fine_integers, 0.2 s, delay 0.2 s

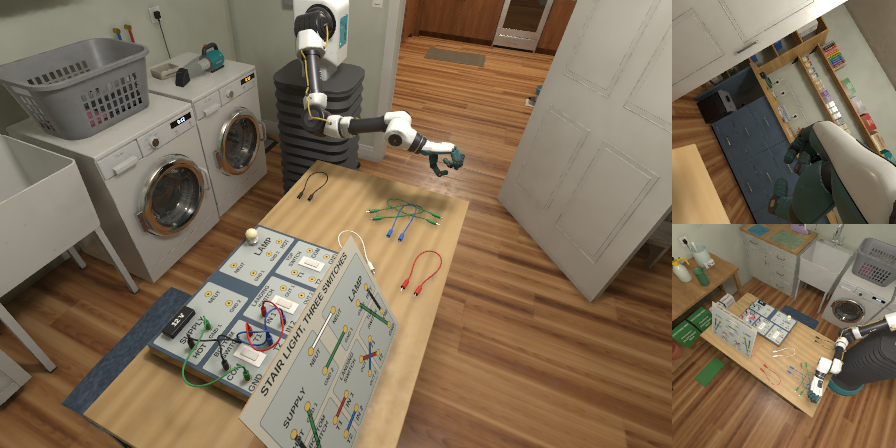R 609 -451 164, 59 -20 -79, 78 41 48, 10, tips 18 29 107, 18 64 108, 6 44 74, -10 40 66, -22 39 60. Base. Camera 579 -1509 830, -24 70 -67, 94 34 3
60858,-45063,16367,14143,20497,2407,993,1753,2901,10684,1755,6427,10797,588,4360,7397,-1006,4027,6627,-2162,3878,5964,0,0,0

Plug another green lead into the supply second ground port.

60496,-46873,11865,19880,19229,2841,990,1759,2867,10687,1742,6442,10773,583,4361,7389,-1033,4024,6598,-2139,3878,5978,-17,-7,0
